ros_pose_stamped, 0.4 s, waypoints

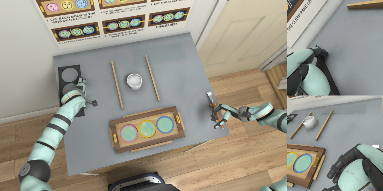R 369 -365 111, -25 80 -54, 92 3 -39, 20, tips 12 0 105, 17 33 95, 5 33 92. L 651 151 -3, 1 0 -100, -99 12 -1, 81, tips 13 31 89, 18 -110 90, 3 -110 91. Base. Camera 227 26 980, 33 -14 -93, -24 -97 6
right_pose: {position: {x: 0.3692, y: -0.3655, z: 0.1107}, orientation: {x: -0.673, y: -0.565, z: -0.182, w: 0.441}}
right_gripper: {position: 0.0202}
right_thumb: {thumb_x: 0.0121, thumb_y: 0.0002, thumb_z: 0.1046}
right_index: {index_x: 0.0168, index_y: 0.0333, index_z: 0.0953}
right_middle: {middle_x: 0.0046, middle_y: 0.0329, middle_z: 0.0920}
left_pose: {position: {x: 0.6508, y: 0.1508, z: -0.0029}, orientation: {x: -0.662, y: 0.749, z: -0.004, w: 0.006}}
left_gripper: {position: 0.0806}
left_thumb: {thumb_x: 0.0132, thumb_y: 0.0312, thumb_z: 0.0888}
left_index: {index_x: 0.0176, index_y: -0.1099, index_z: 0.0900}
left_middle: {middle_x: 0.0035, middle_y: -0.1105, middle_z: 0.0906}
base: {forward: 0.0000, left: 0.0000, turn_left: 0.000}

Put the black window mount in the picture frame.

right_gripper: {position: 0.0206}
right_thumb: {thumb_x: 0.0120, thumb_y: 0.0002, thumb_z: 0.1045}
right_index: {index_x: 0.0167, index_y: 0.0335, index_z: 0.0953}
right_middle: {middle_x: 0.0046, middle_y: 0.0328, middle_z: 0.0920}
left_pose: {position: {x: 0.6539, y: 0.1854, z: -0.0031}, orientation: {x: -0.680, y: 0.733, z: -0.007, w: 0.006}}
left_thumb: {thumb_x: 0.0132, thumb_y: 0.0313, thumb_z: 0.0887}
left_index: {index_x: 0.0181, index_y: -0.1097, index_z: 0.0901}
left_middle: {middle_x: 0.0032, middle_y: -0.1103, middle_z: 0.0907}
